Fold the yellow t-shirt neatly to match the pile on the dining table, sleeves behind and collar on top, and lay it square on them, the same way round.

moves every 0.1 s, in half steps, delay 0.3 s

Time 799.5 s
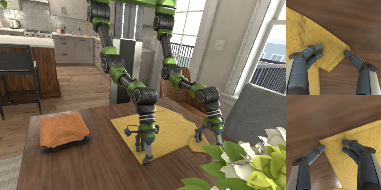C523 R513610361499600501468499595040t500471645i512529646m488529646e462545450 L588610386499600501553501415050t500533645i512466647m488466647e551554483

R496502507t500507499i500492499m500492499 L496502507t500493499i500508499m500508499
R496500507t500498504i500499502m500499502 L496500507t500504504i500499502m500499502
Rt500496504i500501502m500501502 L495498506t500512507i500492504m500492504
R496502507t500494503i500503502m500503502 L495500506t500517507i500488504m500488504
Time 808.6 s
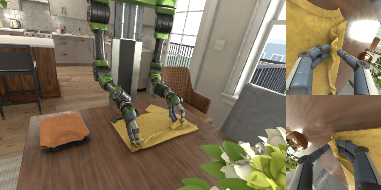C523 R505605373538571441482569571017t500482645i512516646m488517646e436573492 L564605425538571440538429440018t500518645i512483646m488483646e531574554

R503498497t500494500i500506500m500506500 L503496497t500506500i500494500m500494500
R502498494t500497500i500503500m500503500 L503496497t500504500i500497500m500496500
R504498495t500494500i500506500m500506500 L503498497t500506500i500494500m500494500
R504498495t500497500i500503500m500503500 L501498496t500503500i500496500m500496500
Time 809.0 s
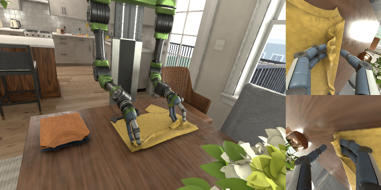C523 R506604372538571441483569571034t500474646i512525647m488525647e436573491 L565604424538571440538429440035t500526646i512475647m488475647e531574554

R503496497t500494500i500506500m500506500 L501498496t500505500i500494500m500494500
R501496496t500497500i500503500m500503500 L503496497i500496500m500496500
R501496496t500494500i500507500m500507500 L503496497t500506500i500494500m500494500
R501496496m500505500 L503496497
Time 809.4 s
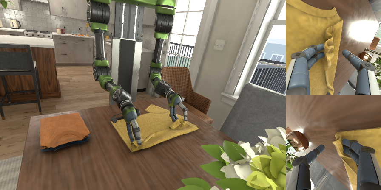C523 R506603371538571441483569571045t500468646i512530647m488531647e437572490 L565603423538571440538429440046t500532646i512469647m488469647e531574553

R503498497
hold
hold
hold
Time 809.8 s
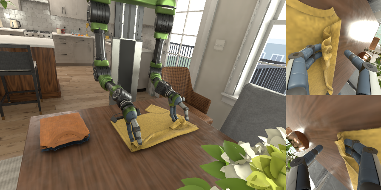C523 R506602370538571441482569571057t500462646i512536647m488536647e437572490 L566602422538571440538429440057t500538646i512463647m488463647e531574552

R502506501509502505500t500498500i500502500m500502500 L500504500511500506500t500502500i500498500m500498500
R504508501518502512500t500496500i500503500m500504500 L500506497520500514500t500503500i500497500m500497500
R507510504527500517500m500503500 L499508494527500517500t500503500i500497500m500497500
R509510505530500520500t500497500i500503500m500503500 L497508495529500519500t500504500i500497500m500497500
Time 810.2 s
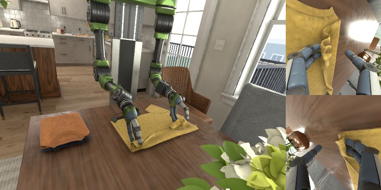C523 R506602369538571441483569571059t500461646i512538647m488538647e437572489 L566602422538571440538429440060t500539646i512462647m488462647e531574552

R508508506530500520500m500502500 L495508496529500519500
R505508507529500519500t500497500i500503500m500503500 L494506498529500519500t500503500i500497500m500497500
R505506507529500519500 L496506499529500519500
R503504505529500519500t500497500i500503500m500503500 L496506499529502519500t500503500i500497500m500497500
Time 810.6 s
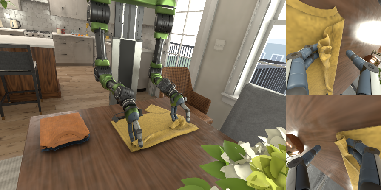C523 R507603370532581450478558579066t500458646i512541647m488541647e440571485 L566603421532581450544441432066t500542646i512459647m488459647e531575547

R503504505529500519500 L496506499529502519500
R502504507529500519500t500497500i500504500m500504500 L494506501529500519500t500503500i500496500m500496500
R502504507529500519500m500503500 L493506502530500520500i500497500m500497500
R501504508530500520500t500497500i500504500m500504500 L493504502530500520500t500503500i500496500m500496500
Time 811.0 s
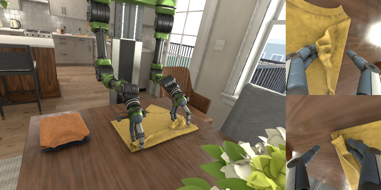C523 R507605371522591465473541587071t500455646i512543647m488544647e444568479 L565604421523591465549458424072t500545646i512456647m488457647e532575539

R501502508530500520500 L493504502532500518500
R502502510532500521500t500497500i500503500m500503500 L492504504532500518500t500503500i500497500m500497500
R502500510530500520500 L492504504530500520500
R502500510529500519500 L491504505529500519500t500502500m500498500
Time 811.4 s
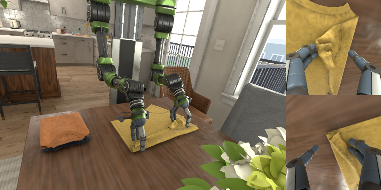C523 R508606372512597481469522593078t500452646i512547647m488547647e449564472 L564605421512597481552477418078t500548646i512453647m488453647e533575530

R500500510524500515500m500501500 L492502506524500515500i500499500
R498500512520500511500 L494502508520500511500
R497500513514500509500 L492502509514500509500
R496498515509500505500 L490502515509500508500
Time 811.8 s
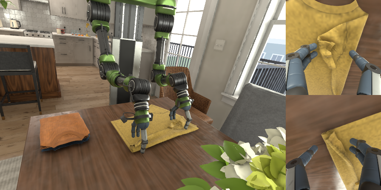C523 R508606374502600496468504595083t500450646i512550647m488550647e455558464 L563606422502600496554496416083t500551646i512450647m488450647e536573520

R492498516506500505500 L486500520506500505500
R489500520505500504500 L484500526505500504500
R487500523505500504500 L481500529504500501500
R485500524 L479500532503500503500
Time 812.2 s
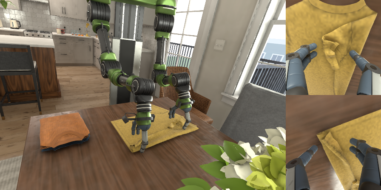C523 R508606376495600508468491594083t500449646i512550647m488550647e457555461 L561606424495600508553510416084t500551646i512450647m488450647e537572516

R485500524 L478502533
R484502526502500501500 L478500533502500501500
R485502524 L478502533
R487502523 L480502530
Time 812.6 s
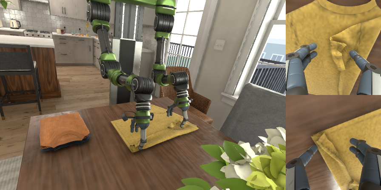C523 R506605380493599511468488594083t500449646i512550647m488550647e456557462 L558606428493599511553513416084t500551646i512450647m488450647e536573519

L487502523
R494502508
hold
hold
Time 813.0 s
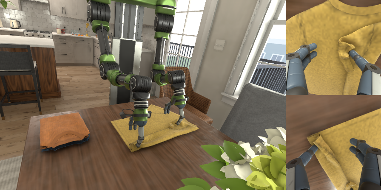C523 R503605384492599511468487594083t500449646i512550647m488550647e454559466 L555606434493599511553513416085t500551646i512450647m488450647e534574524

hold
hold
hold
R499500502
R499498502
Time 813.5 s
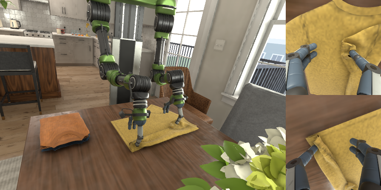C523 R503605384492599511468487594083t500449646i512550647m488550647e454560466 L554606435493599512553514416085t500551646i512450647m488450647e534574526

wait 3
R494504508 L493502512
R490504515 L485502521
R485506521 L479502532
R484506523 L476502535
